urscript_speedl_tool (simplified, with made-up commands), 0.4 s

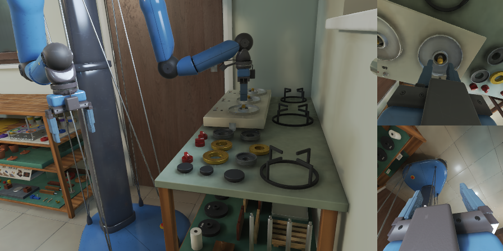R -361 255 749, 0 100 0, -73 0 -68, 94. L 220 269 1123, 0 100 0, -21 1 -98, 36. Base. Camera 384, -2 32 95, 100 7 0

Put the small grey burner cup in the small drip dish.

right: speedl(in_tool([0.000, 0.000, 0.000, 0.00, 0.00, 0.00]), a=5)
right: rq_move(0)
left: speedl(in_tool([0.007, 0.243, 0.011, 0.01, -0.01, 0.08]), a=5)
left: rq_move(45)
set_base([0.000, 0.000, 0.000])
